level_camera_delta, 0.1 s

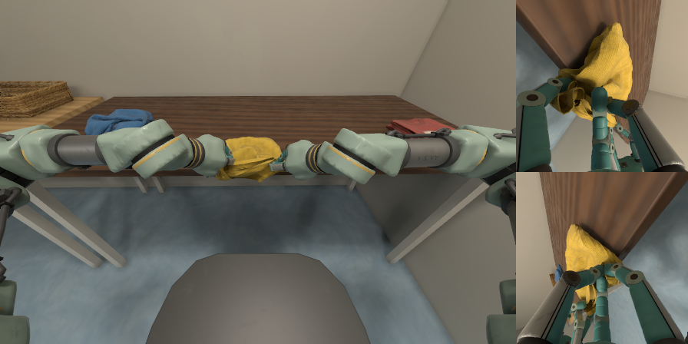R 65 301 399, -39 59 71, -17 71 -68, 1, tips 0 -3 146, 6 6 148, -12 7 144. L -75 286 398, 37 59 72, -18 -71 68, 44, tips 0 -9 134, 46 -28 146, 25 11 117. Base. Head 0 40. Camera 1132, 0 65 76, 100 0 0

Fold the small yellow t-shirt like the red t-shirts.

R500500500500500500543t500531476i462476459m534480470 L500500500500500500485t500511507i501502500m485494517
